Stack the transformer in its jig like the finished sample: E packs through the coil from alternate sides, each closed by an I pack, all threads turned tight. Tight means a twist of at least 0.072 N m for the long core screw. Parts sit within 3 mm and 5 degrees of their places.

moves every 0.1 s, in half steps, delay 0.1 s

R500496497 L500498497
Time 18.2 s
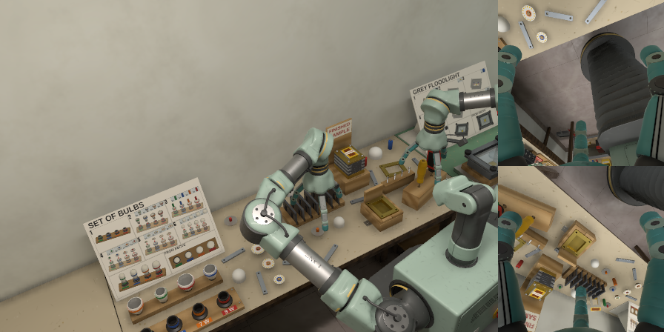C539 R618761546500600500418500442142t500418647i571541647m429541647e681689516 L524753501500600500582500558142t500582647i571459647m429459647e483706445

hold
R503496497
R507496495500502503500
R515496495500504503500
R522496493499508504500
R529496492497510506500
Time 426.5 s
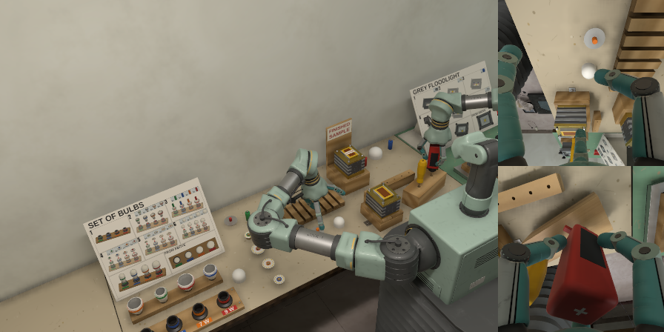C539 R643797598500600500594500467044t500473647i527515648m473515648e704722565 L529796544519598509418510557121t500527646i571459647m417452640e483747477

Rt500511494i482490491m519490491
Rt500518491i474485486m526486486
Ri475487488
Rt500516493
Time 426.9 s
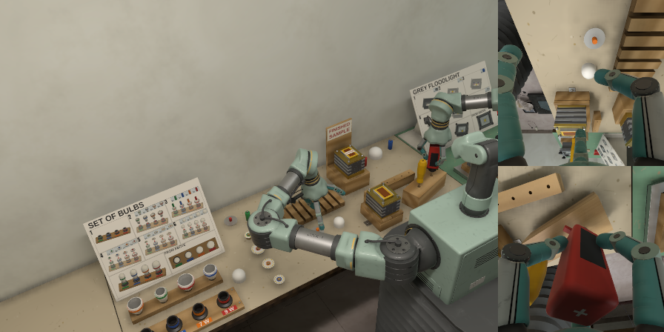C539 R643797598500600500594500467041t500474645i526514646m474514646e704722565 L529797544519598509418511557121t500527646i571459647m417452640e483747477

Ri475488488
hold
hold
hold
R500494497
R501492499
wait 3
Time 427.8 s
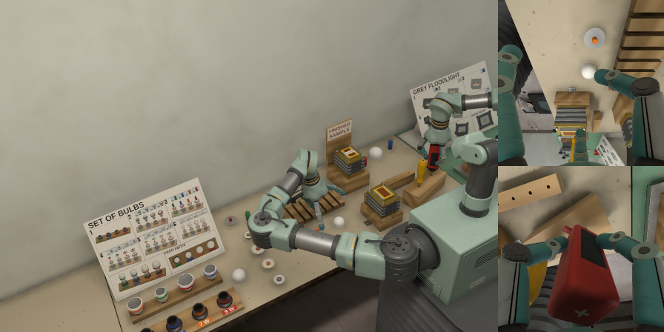C539 R643797598500600500594500467040t500474645i526514646m474514646e704722565 L529796544519598509418510557121t500527646i571459647m417452640e483747477

hold
R500482497
R500468497i474488488m525488488
R500438497
R500410497
R498384496
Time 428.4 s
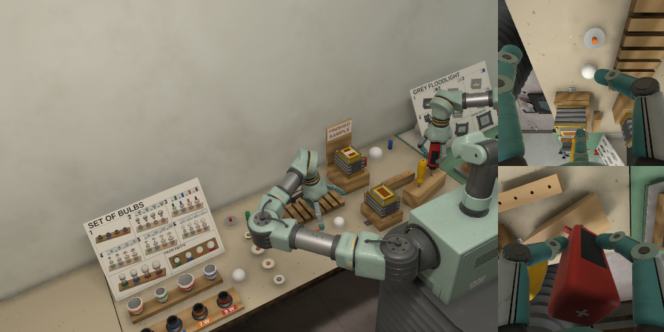C539 R644792598500600500594500467040t500475645i526514646m474514646e705719564 L529797544519598509418511557121t500527646i571459647m417452640e483747477

R493370496
R472364498
R443364503
R404370502499500499500
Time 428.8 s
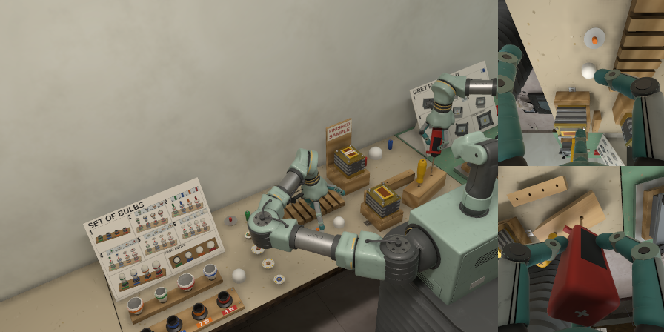C539 R642774598500600500594501467040t500475645i526514646m474514646e702709562 L529796544519598509418510557121t500527646i571459647m417452640e483747477

R371380499i474489488m526489488
R352406487500500497500
R347434472
R353462450
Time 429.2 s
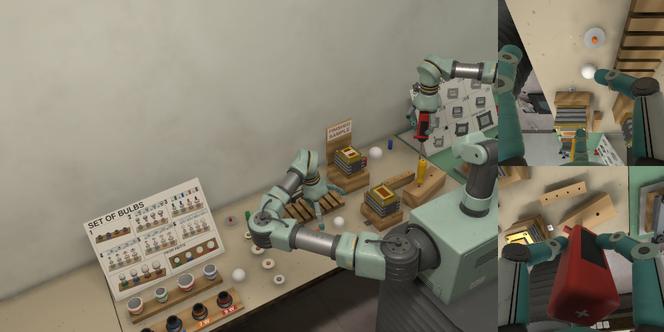C539 R624757599501600500594499467040t500475645i526514646m474514646e683699564 L529797544519598509418511557121t500527646i571459647m417452640e483747477

R362482431
R373494411499500499500
R385504398
R405522402
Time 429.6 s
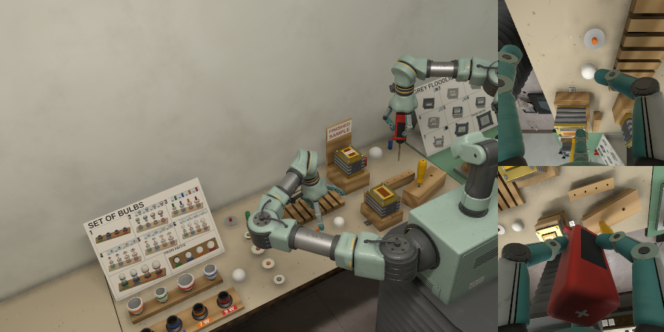C539 R603754589502600500594498467040t500475645i526514646m474514646e667697565 L529797544519598509418511557121t500527646i571459647m417452640e483747477

R428542418e441514508
R458550445e462522512
R479546470e476522511
R494532486
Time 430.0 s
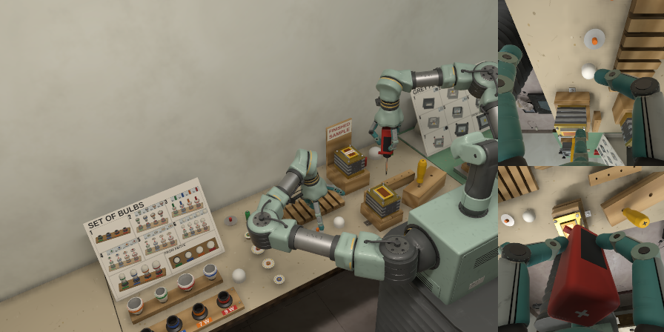C539 R591760577502600499594498467040t500475645i526514646m474514646e660699566 L528797544519598509418511557121t500527646i571459647m417452640e483747477

hold
hold
hold
hold
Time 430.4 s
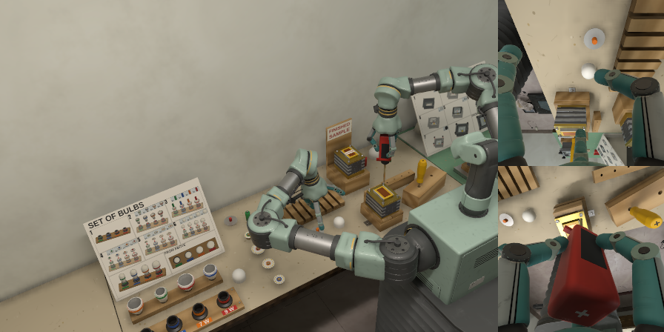C539 R591764576502600499594498467040t500475645i526514646m474514646e660700567 L529797544519598509418511557121t500527646i571459647m417452640e483747477

hold
hold
R504496498i473490487m526489487
R506498500
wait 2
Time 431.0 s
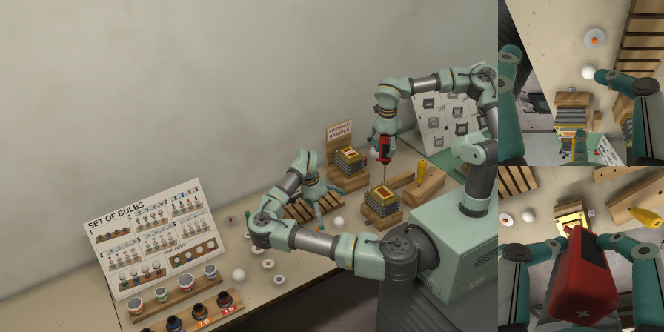C539 R591764577502600499594498467040t500475645i526515646m474514646e660700567 L529797544519598509418511557121t500527646i571459647m417452640e483747477

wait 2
R500498500
R500498503
R499500504
R500498503t500514494m527490487
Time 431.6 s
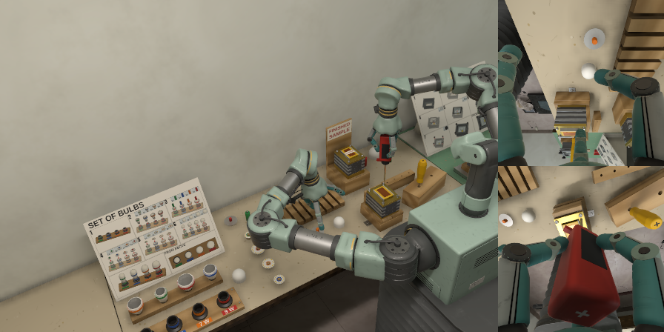C539 R591765577502600499594498467040t500475645i526515646m474514646e660700567 L529797544519598509418511557121t500527646i571459647m417452640e483747477

hold
hold
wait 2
R501500496
R500506497
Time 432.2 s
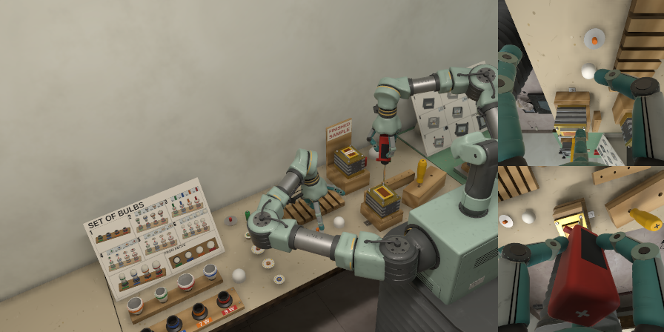C539 R591765578502600499594498467040t500475645i526514646m474514646e660701567 L529797544519598509418511557121t500527646i571459647m417452640e483747477

R500510497
R501512499500502500500
R503512497
R503514497
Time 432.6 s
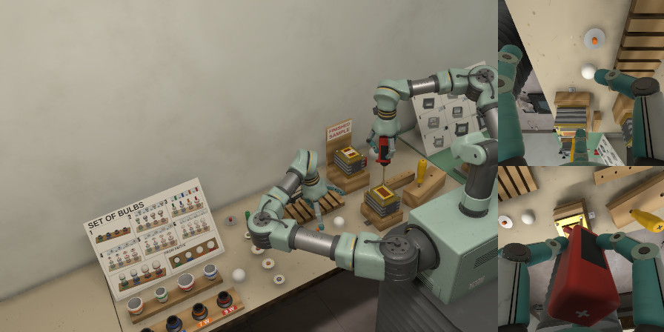C539 R590767578502600499594498466040t500475645i526515646m474514646e659702568 L529797544519598509418511557121t500527646i571459647m417452640e483747477

R503514497
hold
hold
R503508500
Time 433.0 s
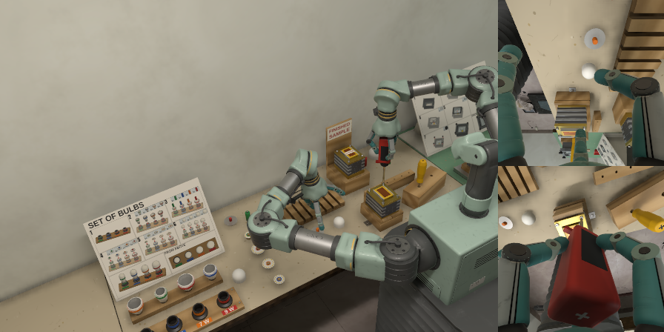C539 R590767577502600500594498466040t500475645i526515645m474515646e659702568 L529796543519598509418510557121t500527646i571459647m417452640e483747477

hold
R504508498
R504508498500502500500
hold
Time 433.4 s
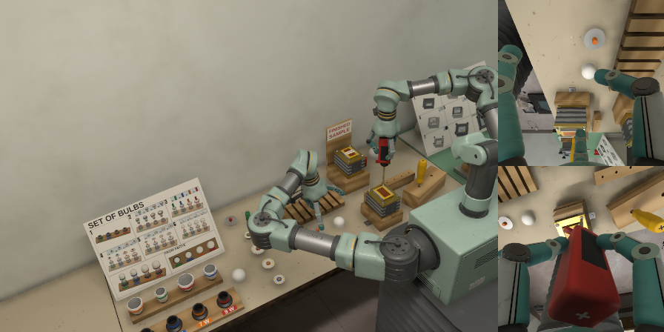C539 R590767577502600499594498466040t500475645i526515645m474515646e659702568 L529797544519598509418511557121t500527646i571459647m417452640e483747477

hold
hold
hold
hold
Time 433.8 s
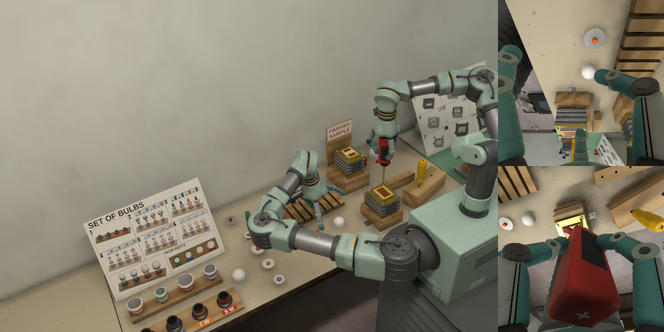C539 R590767577502600500594498465040t500475645i526515645m474515646e659702568 L529797544519598509418511557121t500527646i571459647m417452640e483747477

hold
hold
hold
Rt500513495i473491488m527490487
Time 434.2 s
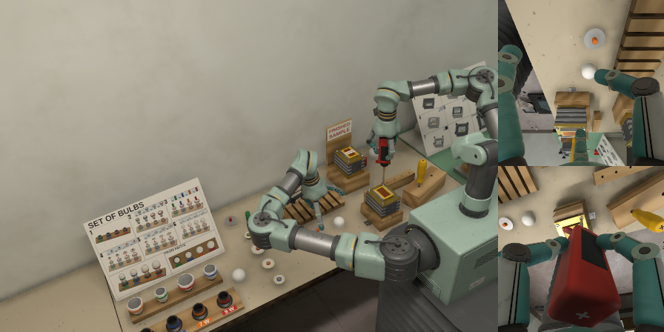C539 R590767577502600500594498465040t500475645i526515645m474515646e659702568 L529796544519598509418511557121t500527646i571459647m417452640e483747477

hold
hold
hold
hold
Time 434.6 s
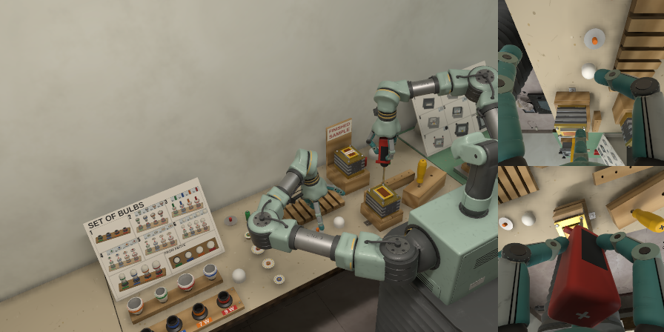C539 R590768577502600500594498465040t500475645i526515646m474515646e659702568 L529796544519598509418511557121t500527646i571459647m417452640e483747477

hold
hold
hold
hold
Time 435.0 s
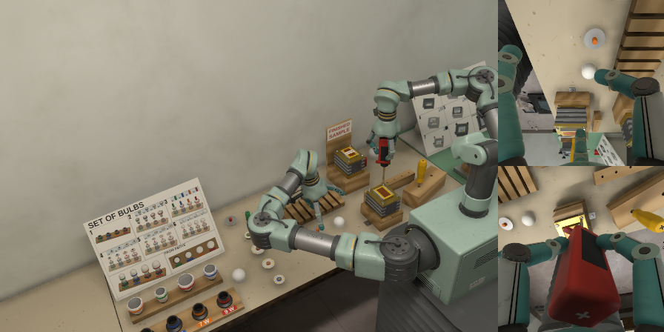C539 R590768577502600500594498465040t500475645i526515646m474515646e659702568 L529796544519598509418511557121t500527646i571459647m417452640e483747477

hold
hold
hold
hold
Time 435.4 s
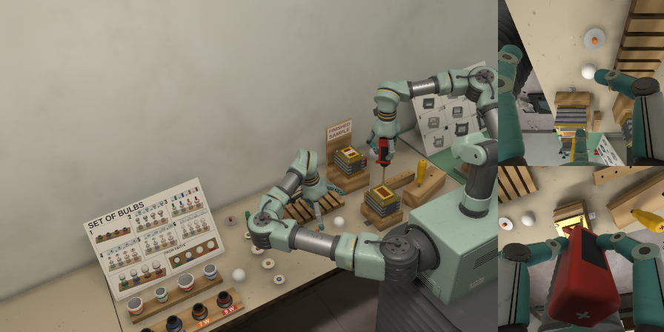C539 R590768577502600500594498465040t500475645i526515646m474515646e659702568 L529796544519598509418511557121t500527646i571459647m417452640e483747477

R504506498
R504508498
hold
hold
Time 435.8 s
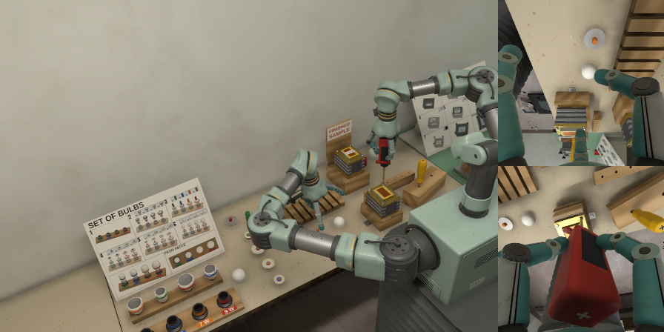C539 R591768577502600500594498465040t500475645i526515645m474515646e659702568 L529796543519598509418511557121t500527646i571459647m417452640e483747477

R503508497499502499500
hold
hold
hold
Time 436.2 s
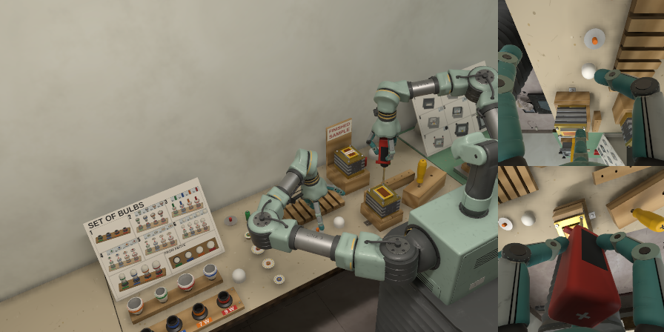C539 R590768577502600499594498465040t500475645i526515645m474515646e659702568 L529796544519598509418511557121t500527646i571459647m417452640e483747477

R504508498
R504508498500502500500
Rt500512496m528490487
hold
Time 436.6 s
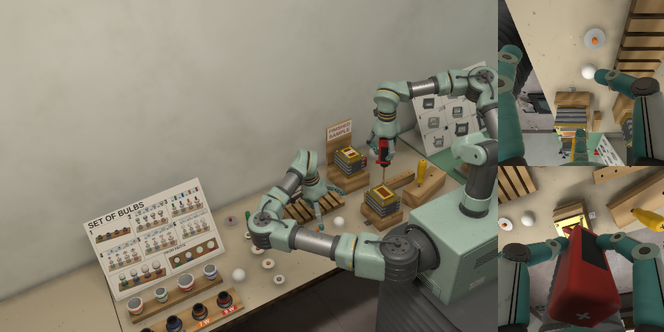C539 R590768577502600500593498464040t500475645i526515645m474515646e659702568 L529796543519598509418511557121t500527646i571459647m417452640e483747477

hold
hold
hold
hold
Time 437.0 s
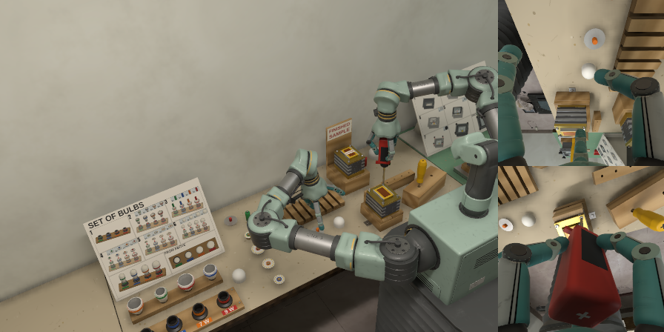C539 R590768577502600500593498464040t500476645i527514646m475516646e659703568 L529797544519598509418511557121t500527646i571459647m417452640e483747477

Ri472492488m528489486
R504508498
Ri468494487m525484486
R501496499500500500500t500509496i466496487m522481487
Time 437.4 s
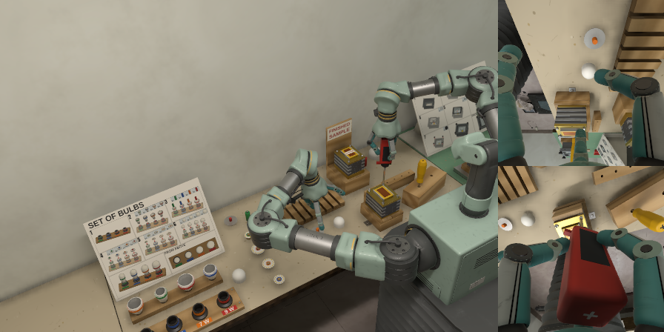C539 R591768577502600500594498465041t500478644i531510646m481523645e659703568 L529796544519598509418510557121t500527646i571459647m417452640e483747477

Ri464500487m519477487
Ri462504486m518474487
Rm517472487
Rt501508496m516471486
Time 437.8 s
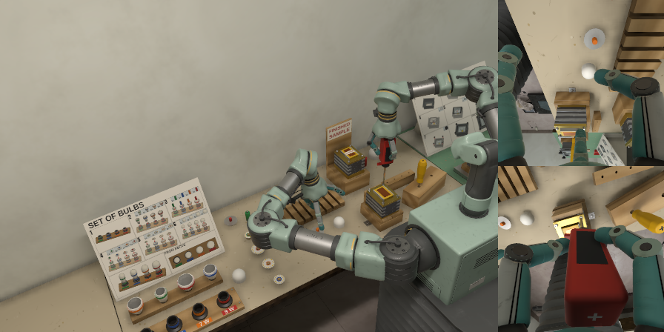C539 R591768577502600500594498467041t500478644i532509645m482524645e659702568 L529797544519598509418511557121t500527646i571459647m417452640e483747477

R501496499500488500500
R500494497500456500500t501509496i462505486m515470487
R500494497500424500500
R498496496500402500500t501511496m516472487
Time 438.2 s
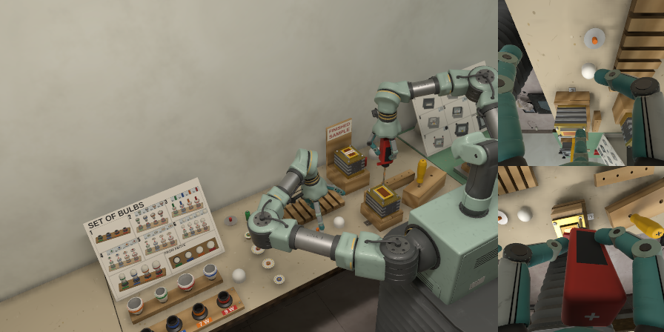C539 R591768577502600500599498484040t500476645i529511646m477519645e659702568 L529796544519598509418510557121t500527646i571459647m417452640e483747477

R497496494499410501500t501511495m519476487
R500496494500438500500
R501496496t501512495i475496489m528486487
R503496497501490501500t501511495i479493490m531489487
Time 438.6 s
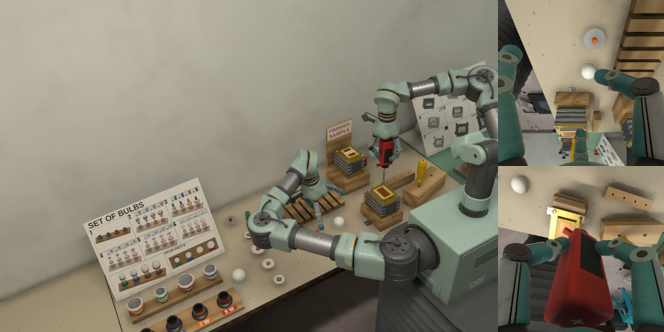C539 R590768577502600500597498523040t500476645i517518644m466508646e659702568 L529797544519598509418511557121t500527646i571459647m417452640e483747477

Rt501511495i481491490m533491486
Rt501511495m534492486
Ri481490490m534493486
R501492499
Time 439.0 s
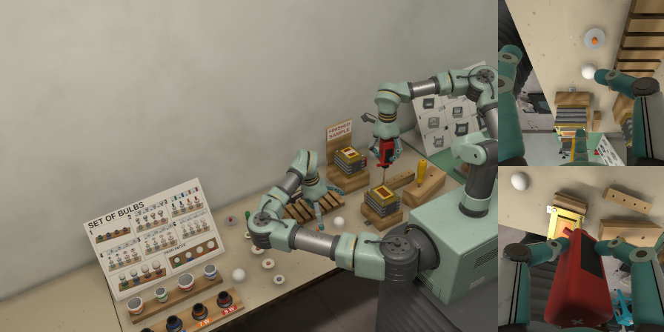C539 R590768577501600501597498524040t500476645i519517644m467510646e660702568 L529796544519598509418511557121t500527646i571459647m417452640e483747477

R501484499
R503474497501502501500i480490490m534493486
R504462493501506501500
R513462474501520501500
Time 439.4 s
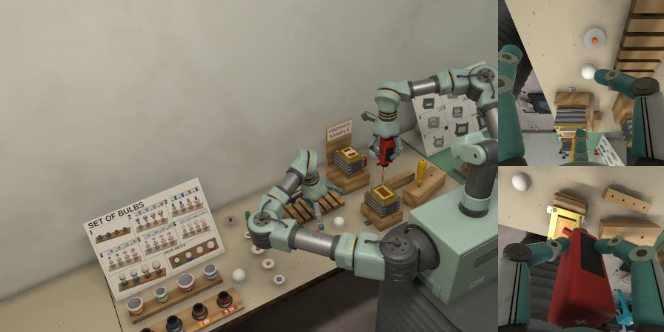C539 R590766577501600501597499523040t500476645i521516645m469513646e660701567 L529797544519598509418511557121t500527646i571459647m417452640e483747477

R527472449500546503500
R539484425500568503500t500510496m533491485
R547492413500582503500
R544498416500580503500i477490489
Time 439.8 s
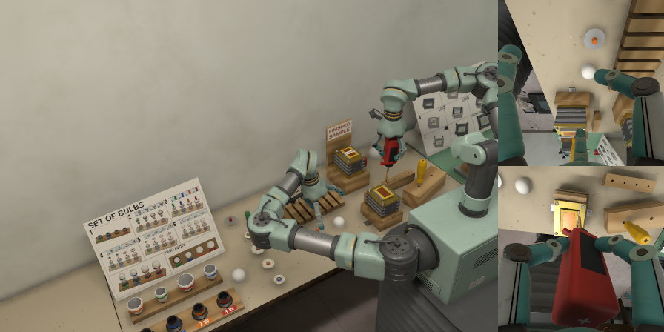C539 R595763568500600501600500496040t500477645i522515645m471514646e665698566 L529797544519598509418511557121t500527646i571459647m417452640e483747477

R538506429500568503500
R526510451499548501500i476491488
R516508471m532490485
R508502485
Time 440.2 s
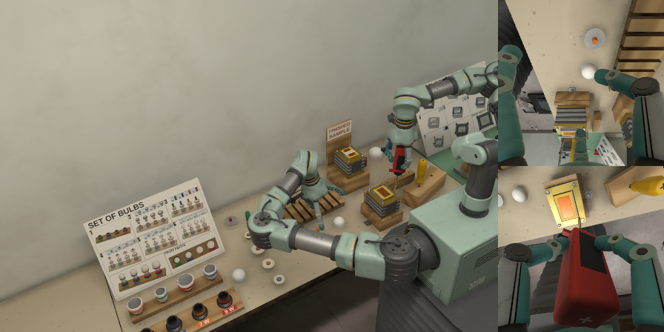C539 R599764559499600502594501466040t500476645i523514646m472515646e669699566 L529796544519598509418511557121t500527646i571459647m417452640e483747477

hold
hold
hold
Rt499509496
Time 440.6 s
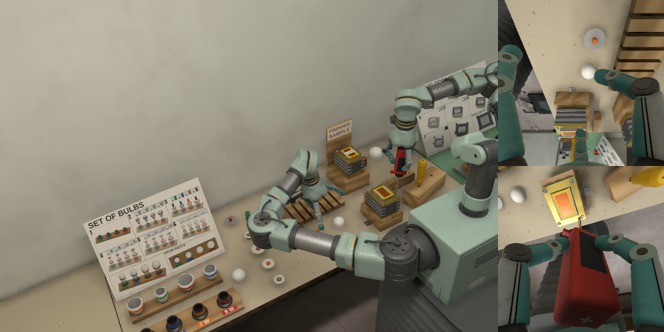C539 R600764559500600501593501464040t500476645i524514646m472515646e670699566 L529797544519598509418511557121t500527646i571459647m417452640e483747477

R503496500499500499500
R503498500497500497500m532490485
R503498503494500495500
R503500503494500492500t499509497
R503498503494500492500t499509497i475492488
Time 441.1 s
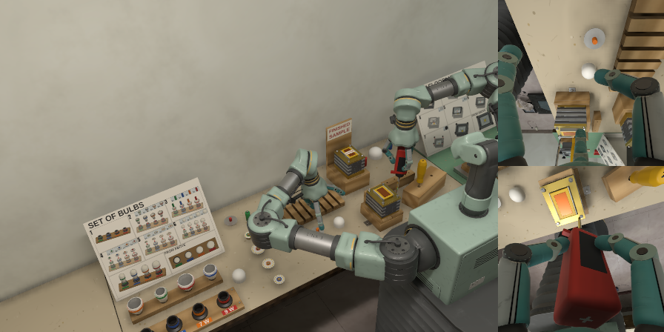C539 R600765559502600499593498464040t500476645i524514646m472516646e669699566 L529797544519598509418511557121t500527646i571459647m417452640e483747477

Rt499509497
Rt499509496
Rt499509496
Rt499509496
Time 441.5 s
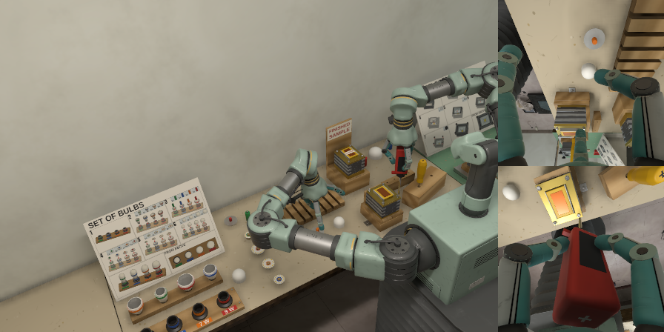C539 R600765559504600497593495465040t500476645i524514646m472515646e667699566 L529797544519598509418511557121t500527646i571459647m417452640e483747477

Rt499509496i474493488
Rt499509497
R500496500t499508497
R497496500t499508497
R497496500t499509496
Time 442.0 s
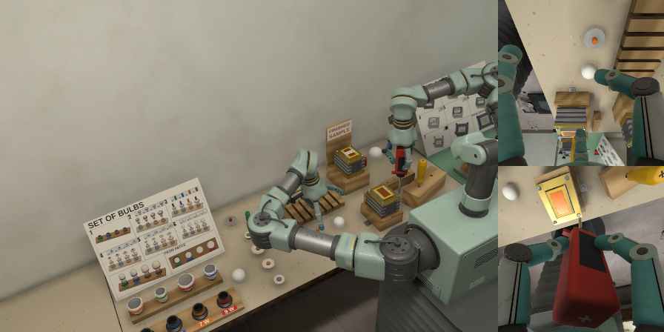C539 R600765560504600497593495465040t500476645i524514646m472515646e667699566 L529797544519598509418511557121t500527646i571459647m417452640e483747477

Rt499508496
Rt499508496
Rt499508497
Rt499508497
